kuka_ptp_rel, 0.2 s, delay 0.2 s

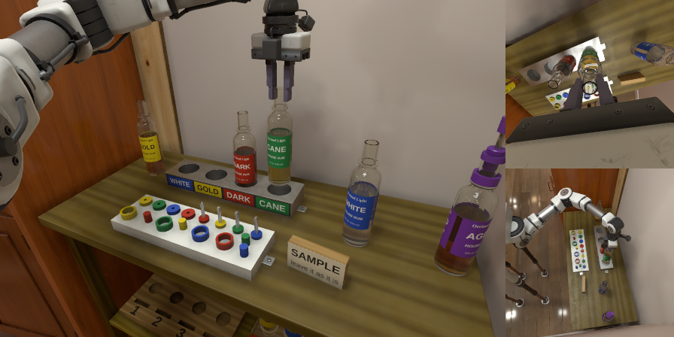R joints -38 102 80 92 78 99 131, 767 -89 292, 1 0 -100, -13 -99 0, 25. Torso joints 648. Base. Camera 176 -319 457, 78 40 -48, 44 -90 -4

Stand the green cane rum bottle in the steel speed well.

PTP_REL {A1 -0.11, A2 -0.78, A3 0.76, A4 0.53, A5 0.74, A6 -0.79, A7 -0.14}
GRIP(0.0)
